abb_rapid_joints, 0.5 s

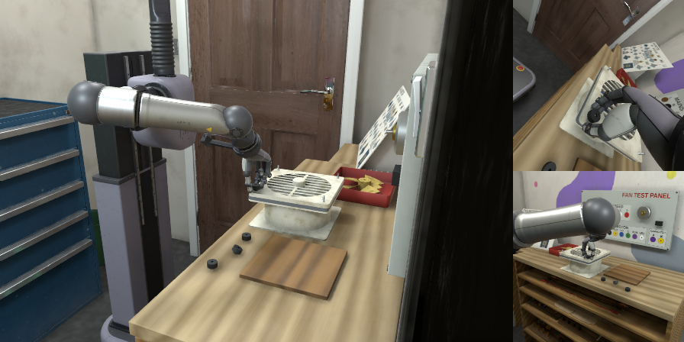R joints 133 71 43 110 -49 -58 -59, 427 -192 108, 0 -1 -100, 17 99 -1, 26, tips 13 20 104, 19 59 105, 5 59 105, -8 34 55. Torso joints 697. Base. Camera 778 -1035 463, -36 87 -33, 92 38 0
MoveAbsJ [133.4,71.0,42.6,109.9,-48.6,-58.5,-59.1], vmax, fine, tool0;
g_MoveTo 26.4;
Set_thumb [12.9,19.8,104.4];
Set_index [19.4,58.6,105.0];
Set_middle [5.0,59.0,105.4];
Set_ring [-8.3,33.9,55.4];
Set_torso [696.7];
Set_base [0.0,0.0,0.0];

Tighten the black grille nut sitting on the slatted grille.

MoveAbsJ [117.5,48.4,53.5,88.0,-39.1,-94.6,-119.9], vmax, fine, tool0;
g_MoveTo 26.1;
Set_thumb [12.7,19.6,104.5];
Set_index [19.3,58.1,104.9];
Set_middle [5.0,58.6,105.3];
Set_ring [-8.3,34.3,54.9];
Set_base [0.1,0.2,0.0];
